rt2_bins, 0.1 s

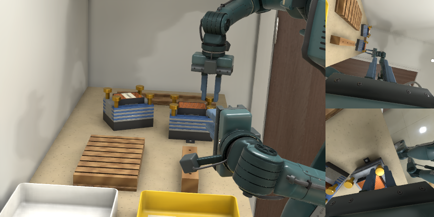R 290 -310 100, 0 0 -100, -92 38 0, 24. L 410 212 219, 9 -100 1, 1 1 100, 17. Base. Camera 646 1118 553, -15 -94 -32, -99 14 5

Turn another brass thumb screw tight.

0 128 128 128 129 128 150 220 128 128 128 128 128 128 216 128 128 128
